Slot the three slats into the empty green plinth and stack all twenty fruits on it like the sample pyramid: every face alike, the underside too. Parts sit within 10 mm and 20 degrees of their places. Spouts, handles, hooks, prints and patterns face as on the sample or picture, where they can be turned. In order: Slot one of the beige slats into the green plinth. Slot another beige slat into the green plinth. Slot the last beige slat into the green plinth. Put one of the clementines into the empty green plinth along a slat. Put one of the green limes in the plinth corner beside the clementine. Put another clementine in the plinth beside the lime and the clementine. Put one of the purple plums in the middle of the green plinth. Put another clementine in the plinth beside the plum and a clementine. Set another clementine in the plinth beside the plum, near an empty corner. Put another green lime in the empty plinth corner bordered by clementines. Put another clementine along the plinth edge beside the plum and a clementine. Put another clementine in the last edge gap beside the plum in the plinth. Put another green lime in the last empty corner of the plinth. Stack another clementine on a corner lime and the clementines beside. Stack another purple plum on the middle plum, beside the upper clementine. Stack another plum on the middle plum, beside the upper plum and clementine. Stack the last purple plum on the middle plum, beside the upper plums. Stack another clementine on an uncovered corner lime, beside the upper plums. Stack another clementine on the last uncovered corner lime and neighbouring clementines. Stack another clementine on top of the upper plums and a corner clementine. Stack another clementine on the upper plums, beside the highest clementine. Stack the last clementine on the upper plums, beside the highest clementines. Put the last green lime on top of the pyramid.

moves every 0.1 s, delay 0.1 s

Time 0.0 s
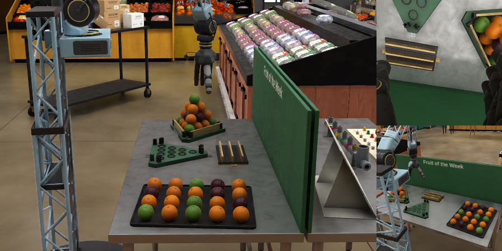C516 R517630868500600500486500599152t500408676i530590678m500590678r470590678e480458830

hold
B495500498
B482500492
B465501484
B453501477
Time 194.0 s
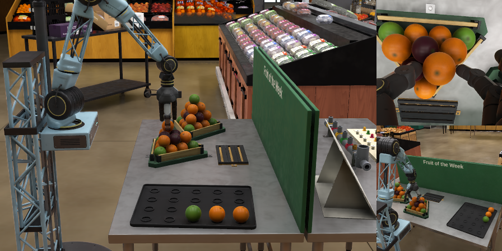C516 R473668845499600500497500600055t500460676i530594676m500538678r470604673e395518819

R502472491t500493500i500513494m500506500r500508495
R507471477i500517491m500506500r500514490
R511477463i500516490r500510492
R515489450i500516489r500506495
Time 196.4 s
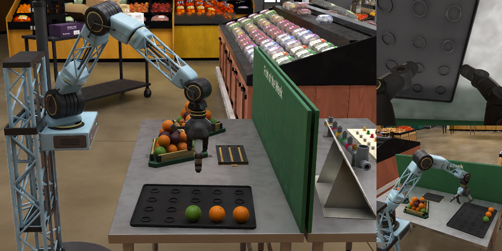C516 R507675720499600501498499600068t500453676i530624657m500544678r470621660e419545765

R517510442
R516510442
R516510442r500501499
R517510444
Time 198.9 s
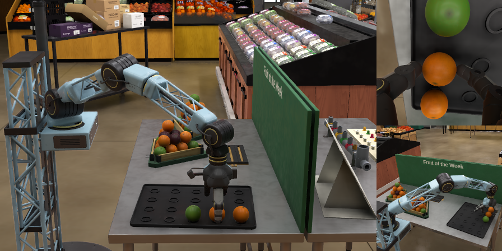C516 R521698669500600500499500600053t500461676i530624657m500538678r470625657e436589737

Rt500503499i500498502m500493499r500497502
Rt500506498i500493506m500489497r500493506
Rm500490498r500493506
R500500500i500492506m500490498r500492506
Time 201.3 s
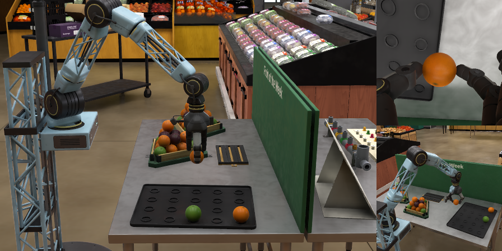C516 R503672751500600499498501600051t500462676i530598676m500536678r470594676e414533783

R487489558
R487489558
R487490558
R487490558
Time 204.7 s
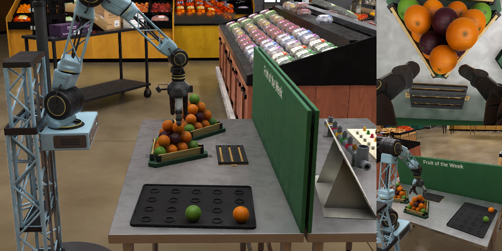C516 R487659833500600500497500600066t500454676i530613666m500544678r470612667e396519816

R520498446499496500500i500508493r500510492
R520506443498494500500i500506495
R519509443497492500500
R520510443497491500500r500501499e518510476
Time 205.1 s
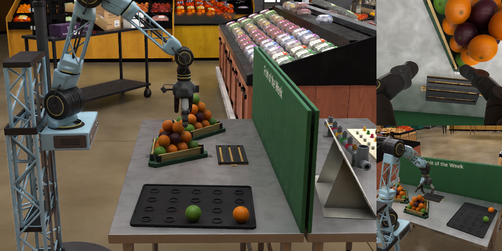C516 R493658814500600499492501600067t500453676i530623658m500544678r470623658e400520811

R520510444497491499500r500501499e517511474
R520510444497491499500
R519509444497491499500
R519510444497491499500
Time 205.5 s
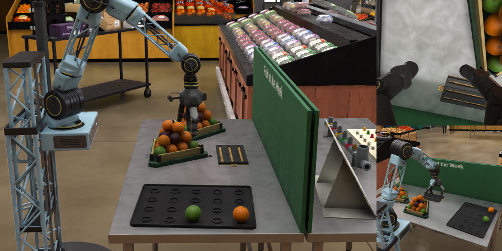C516 R502662788500600495477505597067t500453676i530625657m500544678r470624657e409526798

R519510444497491498500
R519510444497491498500
R520509444497491499500
R520509444497491499500
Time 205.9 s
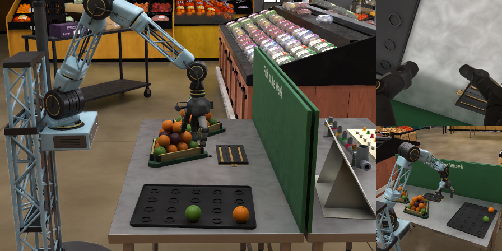C516 R509666766502600492465508593067t500453676i530625657m500544678r470625657e415532787

R519510444497492498500
R518510445497492498500
R519509445497491498500
R520509444497491498500
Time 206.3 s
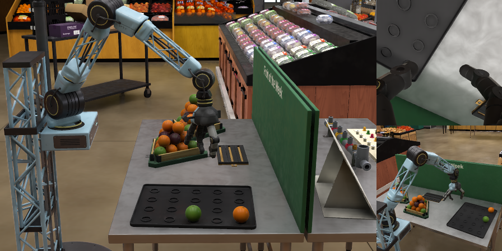C516 R516670743504599490454511588067t500453676i530625657m500544678r470625657e420540775

R519510444497491498500
R519510444497491498500
R519510445497491498500
R520509445497491498500
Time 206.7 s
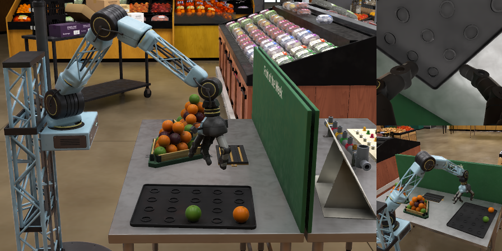C516 R523674723507599488445514582067t500453676i530625657m500544678r470625657e423548765

R519510444497491497500
R520510444498491497500
R519510444498492498500
R519509447498493498500
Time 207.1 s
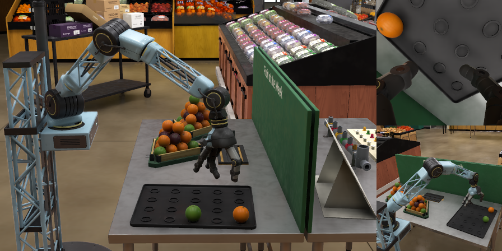C516 R531678697511598487434517573067t500453676i530625657m500544678r470625657e428565750

R518509449498495498500
R516508454498497498500
R515508461
R512508471499499499500
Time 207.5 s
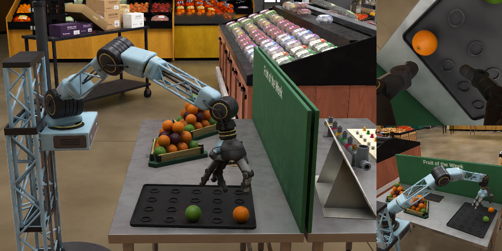C516 R537682677513598486430519568067t500453676i530625657m500544678r470625657e433580741

R509507478
R506507487
R503506495
R501504499
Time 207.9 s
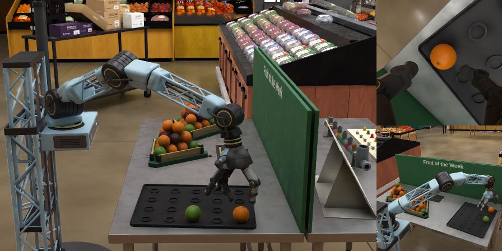C516 R541685668514598486429520568067t500453676i530625657m500544678r470625657e436588739

hold
hold
hold
hold
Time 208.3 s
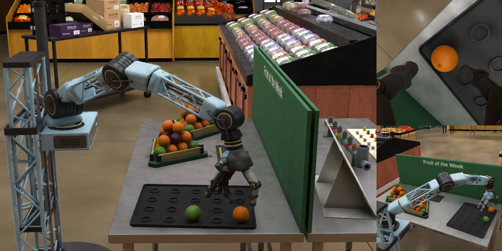C516 R541686668514598486429520568067t500453676i530625657m500544678r470625657e436588739

hold
R500513501t500502500m500498500
R499525501t500505500m500495500
R499531501
R500524500t500505500m500495500
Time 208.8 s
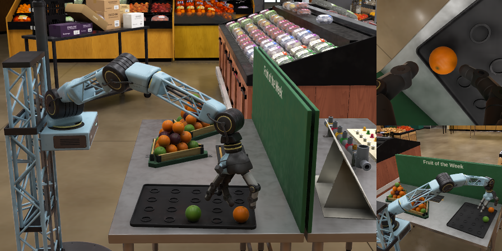C516 R541693669514598486429520568063t500456676i530625657m500542678r470625657e437591738

R500515500t500505500m500495500
R500509500t500505500m500495500
Rt500505500m500499500
Rt500501500m500501500
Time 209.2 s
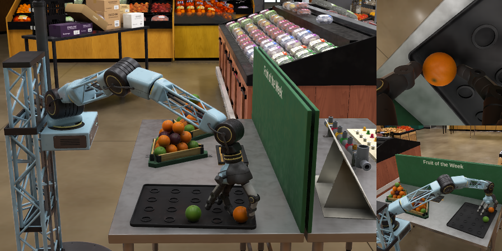C516 R541698669514598486429520568054t500460676i530625657m500537678r470625657e438593737

Rt500503499i500499501m500495499r500499501
Rt500505499i500493506m500490498r500494505
Rt500506499r500493506
Rt500506499i500492506r500493506
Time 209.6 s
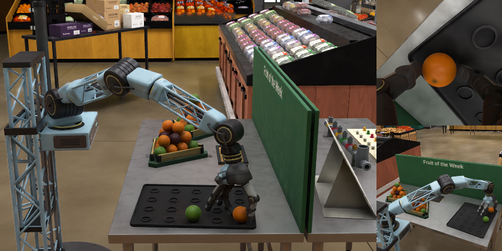C516 R540698669514598486429520568052t500461676i530620661m500536678r470620661e438593737

R500495500t500507499i500492506r500492506
R500489501i500492506m500491499r500492506
R498479505t500506499i500492505r500492506
R494473512i500492505r500492505
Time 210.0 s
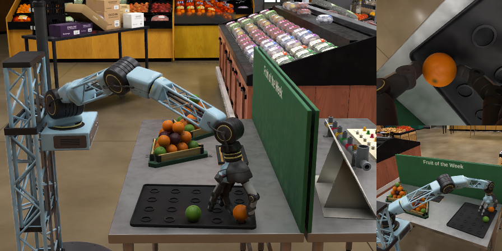C516 R540695669514598486429520568051t500462676i530611668m500537678r470612668e437591738

R488470526i500492505m500490498r500493505
R483474540i500492505r500496503
R479480550501500501500i500492505r500496502
R477485554502499502500i500493503r500501499
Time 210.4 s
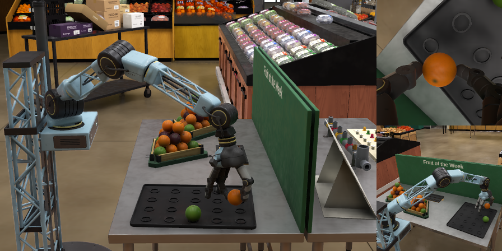C516 R535685683515598485429521568051t500462676i530601674m500536678r470605672e430573744

R476489555
R476490555503499502500
R476490556503499503500i500498501
R476491555503499503500
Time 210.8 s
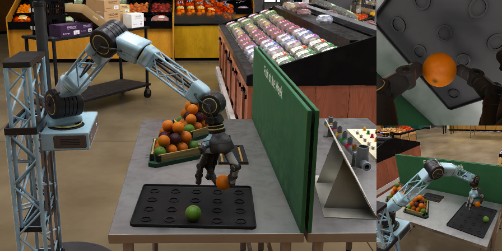C516 R525680705513598488428518567051t500462676i530596675m500536678r470602674e423556754

R476490556502499503500
R476490556502499503500
R477490556503499502500
R477491555503499502500
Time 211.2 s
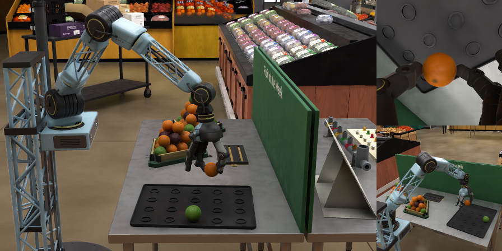C516 R516677728510599490427514567051t500462676i530595676m500536678r470602674e417544765

R476491555503499503500
R477490556503499503500
R477491556503498503500
R476490555
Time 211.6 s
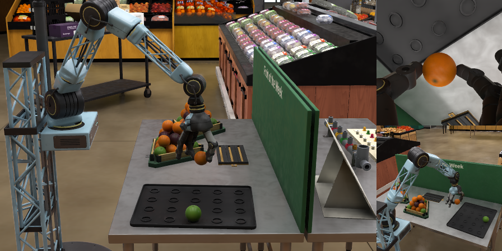C516 R507673750508599493425510566051t500462676i530595676m500536678r470602674e411535776

R476491555502499503500
R477490556502499503500
R477491556503499503500
R477491555503499502500
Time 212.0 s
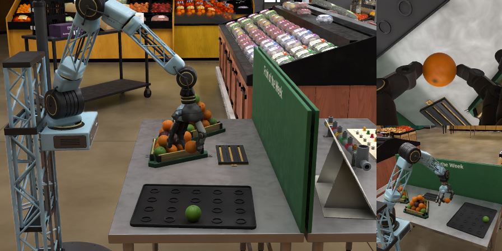C516 R497670773505600495424507565051t500462676i530595676m500536678r470602674e404527787

R477491556502498503500
R477490556502498503500
R477490556502499503500
R476490555503499502500
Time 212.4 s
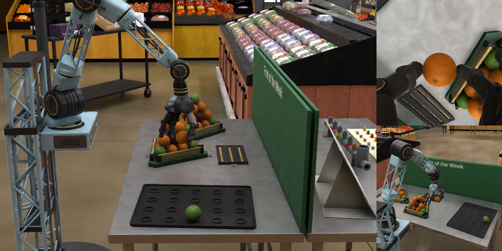C516 R488666795502600497423504564051t500462676i530595676m500536678r470602674e398522798

R476491555503499502500
R477492555502499502500
R478493553
R480496550
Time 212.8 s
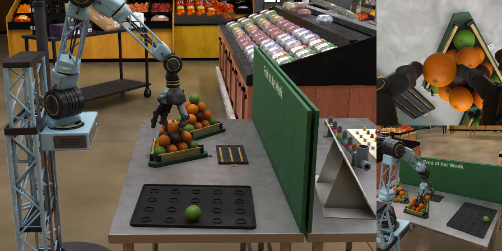C516 R479663817500600499422501563051t500462676i530595676m500536678r470602674e391518809

R482502541
R486508532
R492515519
R496519509
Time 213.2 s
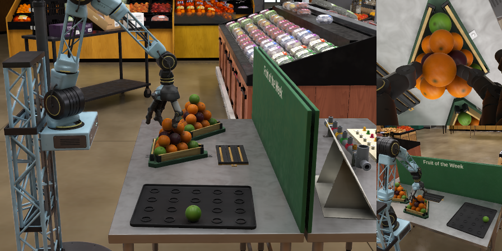C516 R473666831500600499422501563051t500462676i530595676m500536678r470602674e390518813

R500517502
R501511500
R500504500
hold
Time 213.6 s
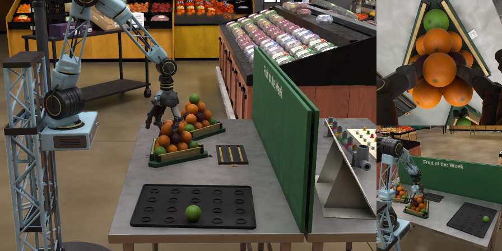C516 R473671831500600499422500563051t500462676i530595676m500536678r470602674e394519811

hold
hold
Rt500504499m500493498r500505497
R500499500t500501500m500497500r500502499
Rt500499500m500501500r500499500
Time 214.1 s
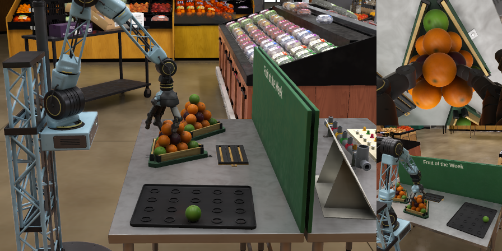C516 R473671831500600499422500563051t500462676i530595676m500536678r470603673e394519811

R500498500r500498501
R500495500t500499500m500501500
R500490499t500499500m500501500
R501482496t500497500i500505497m500503500r500504497
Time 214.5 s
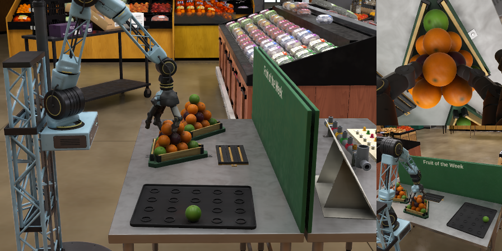C516 R473669831500600499422500563055t500460676i530595676m500538679r470602674e393518812

R502476490t500493500i500513493m500506500r500510493
R505478475i500517491r500515490
R508485461i500516490r500516489
R510495449501502501500i500515489r500512490
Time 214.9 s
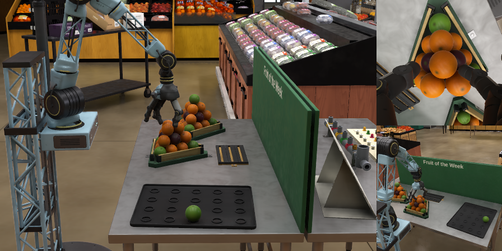C516 R474661825500600499422500563065t500455676i530609669m500543679r470614666e386517813

R511501444500503500500i500512490r500507494e507504478
R511507442500504500500i500509493r500505496e510506475
R511508442499505500500i500505496e512507475
R511509443499506500500i500503498r500504496
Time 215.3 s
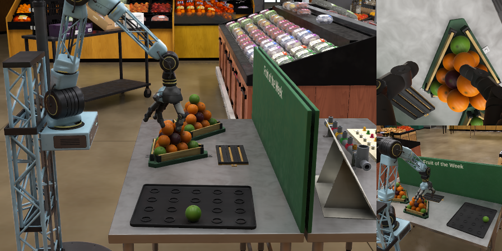C516 R478662803500600501425499566067t500454676i530623658m500544679r470622660e390519803

R511509443499506500500
R510510443499506500500
R511509443499505500500
R511508444499506499500
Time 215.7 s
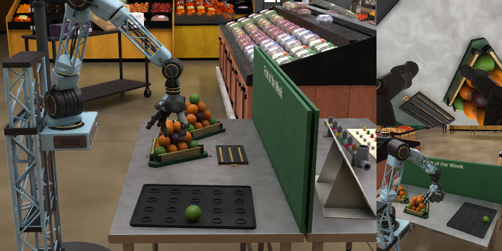C516 R482666780499600500430499572067t500454676i530625657m500544679r470624657e395523792

R511509443499506499500
R511509443499506500500
R511509444499505500500
R510509443499505500500
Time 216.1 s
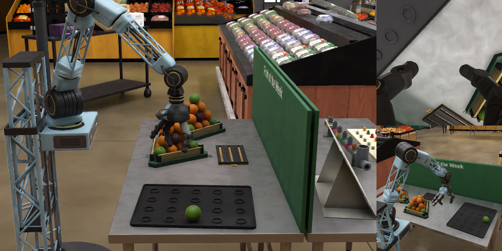C516 R486669757499600500436499577067t500454676i530625657m500544679r470624657e400528780

R510509443499505499500
R511509443500506499500
R511509444500506499500
R511509444499506500500
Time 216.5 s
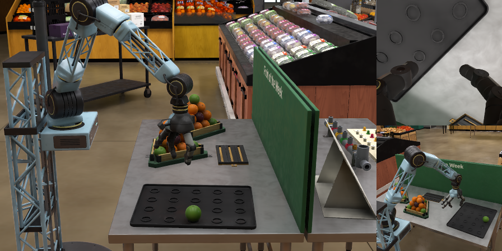C516 R490673734499600501442499582067t500454676i530625657m500544679r470624657e405536768

R511509444499505500500
R511509444499505500500
R510510443499505499500
R510509443499506499500
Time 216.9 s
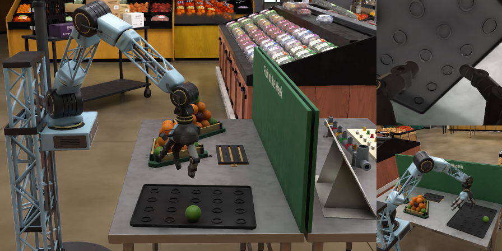C516 R494677711499600501449499586067t500454676i530625657m500544679r470624657e409546756

R511509444499505500500
R510509446499504500500
R510509449499503500500
R509508455499502499500
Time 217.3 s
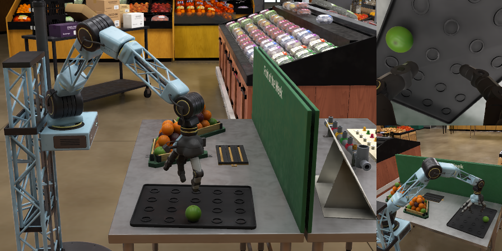C516 R497681688499600501454498589067t500454676i530625657m500544679r470624657e414559745

R508507462
R506507470499501499500
R504507477
R503507487
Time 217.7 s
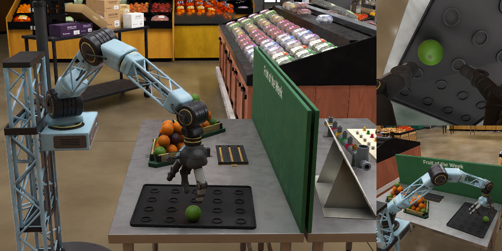C516 R500683673499600501456499590067t500454676i530625657m500544679r470624657e417568738

R501507495
hold
hold
hold
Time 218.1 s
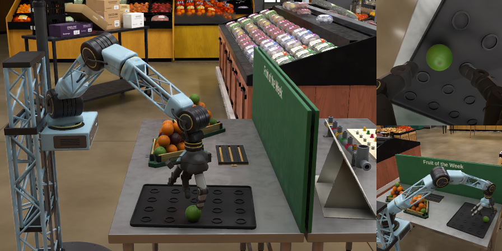C516 R500686671500600500456499590067t500454676i530625657m500544679r470624657e418570737

hold
R500513500t500502500m500498500
R499526500t500505500m500494500
R499532501
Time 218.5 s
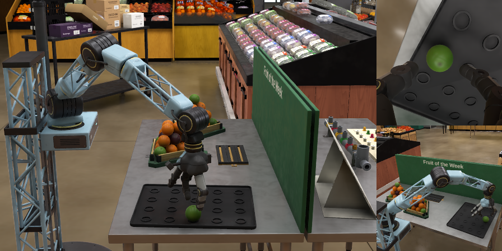C516 R500691671500600500456500590064t500455676i530625657m500543679r470624657e419572736

R500525501t500505500m500494500
R500515501t500505500m500494500
R500508500t500505500m500494500
Rt500505500m500499500
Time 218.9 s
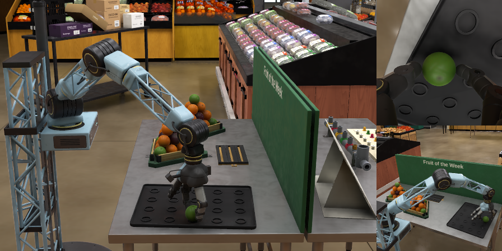C516 R500698671500600500456500590054t500460676i530625657m500537679r470624657e420575735

Rt500501500m500497499
R500501500t500503499i500498502m500493498r500498502
Rt500506498i500493506m500488497r500493506
Rr500493506
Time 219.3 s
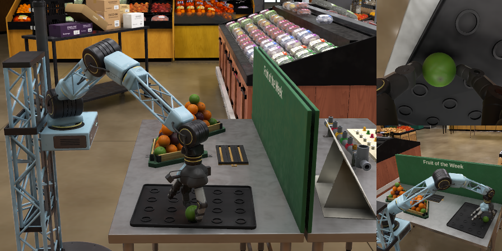C516 R500698671500600500456500590052t500461676i530623659m500536678r470622659e420575735

R500500500t500506499i500492506m500490498r500492506
R500496500i500492506r500492506
R500490501i500492506r500492506
R499480504i500492505r500492505
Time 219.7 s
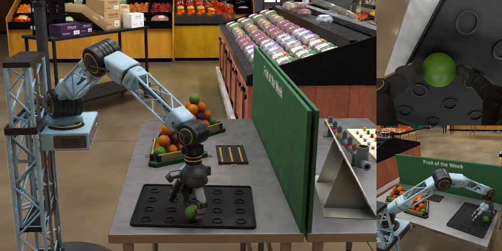C516 R500697671500600500456500590051t500461676i530613666m500536678r470613666e420574735

R498472511i500492505r500492505
R496469525i500492505r500492505
R494471540500501500500i500492505r500492505
R493476551500502500500i500493504r500492504
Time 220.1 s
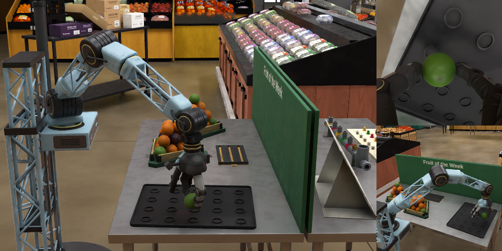C516 R499687678500600500456500590051t500461676i530605672m500535678r470604672e417567739

R492480556500503501500
R491485557501504501500
R491486557501505501500i500498501r500496501
R490487557501505500500
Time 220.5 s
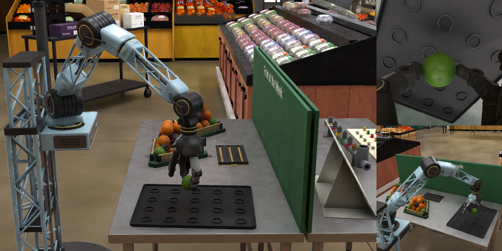C516 R496679703500600500462500592051t500461676i530599675m500535678r470597675e412549755

R491486558501505500500
R490487558501506501500
R491486558501506501500
R491487558501505501500
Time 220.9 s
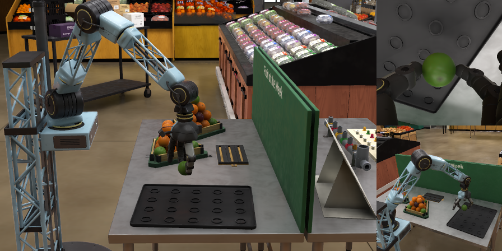C516 R493675723500600499468500595051t500461676i530598675m500535678r470594676e409540765

R491486557501505500500
R491487557501505500500
R492487558501505500500
R492487558500505500500
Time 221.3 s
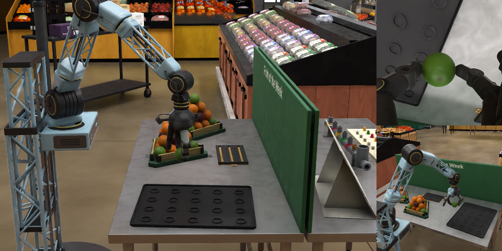C516 R489669749500600500476500597051t500461676i530598675m500535678r470594676e403529783

R491487558500505501500
R491487558501505501500
R491487558501505501500
R491487557501505500500
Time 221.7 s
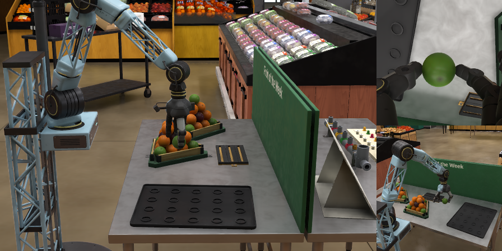C516 R486664773500600499483501599051t500461676i530598675m500535678r470594676e398523796

R491486558501505500500
R491486557501505500500
R491487557501505501500
R491488558501505501500
